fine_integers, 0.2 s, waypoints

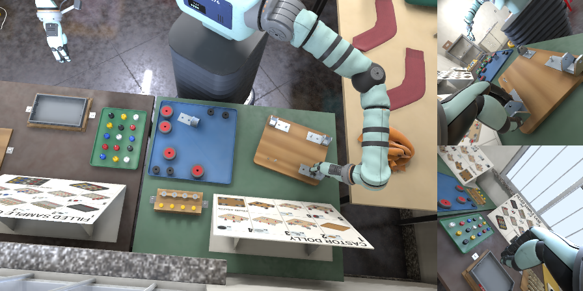R 470 -298 219, 14 10 -98, 81 57 17, 0, tips 12 34 104, 18 42 105, 4 41 105. L 303 597 68, 0 0 -100, -19 98 0, 23, tips 13 -21 104, 18 -56 105, 3 -57 105. Base. Camera 731 373 1065, -31 -12 -94, -52 85 6
46965,-29820,21907,14065,27061,2354,0,1246,3381,10441,1780,4180,10541,354,4103,10489,30322,59674,6752,2971,-31272,-40,2266,1274,-2133,10431,1794,-5630,10488,327,-5689,10476,0,0,0

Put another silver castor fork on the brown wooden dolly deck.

46934,-29803,21931,14067,27062,2374,0,1277,3768,10320,1748,3918,10479,357,4042,10465,30337,59575,6756,2959,-31280,-48,821,1380,-3573,10023,1716,-4660,10205,347,-5159,10297,5,-3,-2
